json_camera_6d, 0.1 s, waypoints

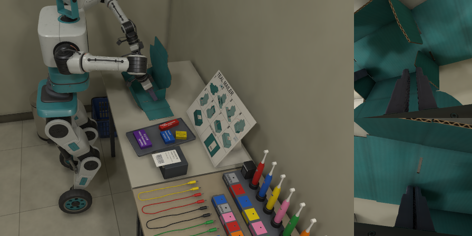R -127 -115 1922, 33 59 74, -38 -63 67, 2. L -197 -296 2019, 31 84 44, -4 -45 89, 13. Base. Camera 1997, 9 -75 -65
{"right": {"position": [-0.127, -0.115, 1.922], "rotation": [-0.863, 0.505, -0.019, -0.383, -0.631, 0.675], "gripper": 0.002}, "left": {"position": [-0.197, -0.296, 2.019], "rotation": [-0.948, 0.299, 0.107, -0.041, -0.449, 0.893], "gripper": 0.013}, "base": [0.000, 0.000, 0.000]}

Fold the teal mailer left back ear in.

{"right": {"position": [-0.129, -0.100, 1.931], "rotation": [-0.874, 0.484, -0.043, -0.385, -0.634, 0.671], "gripper": 0.000}, "left": {"position": [-0.199, -0.297, 2.021], "rotation": [-0.953, 0.285, 0.102, -0.039, -0.451, 0.892], "gripper": 0.013}, "base": [0.000, 0.000, 0.000]}
